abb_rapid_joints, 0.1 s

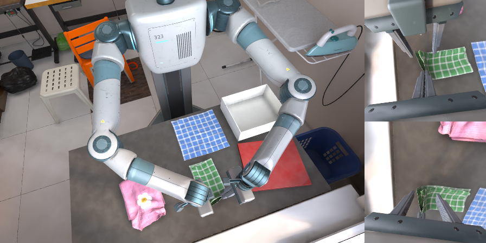R joints 75 17 -93 70 -92 71 -39, 680 -37 70, -6 19 -98, -100 -3 5, 72. L joints 76 22 -97 74 95 -62 -40, 679 44 76, -4 -33 -94, -100 -2 5, 2. Torso joints 719. Base. Camera 865 -131 1048, -53 9 -85, 27 96 -7
T_ROB_R: MoveAbsJ [74.5,17.3,-92.6,70.4,-92.3,71.2,-39.3], vmax, fine, tool0;
T_ROB_R: g_MoveTo 71.6;
T_ROB_L: MoveAbsJ [76.3,22.1,-96.5,74.0,95.1,-61.8,-39.9], vmax, fine, tool0;
T_ROB_L: g_MoveTo 1.9;
Set_torso [719.3];
Set_base [0.0,0.0,0.0];

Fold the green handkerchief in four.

T_ROB_R: MoveAbsJ [74.2,17.2,-92.8,70.1,-92.5,70.9,-39.4], vmax, fine, tool0;
T_ROB_L: g_MoveTo 0.6;
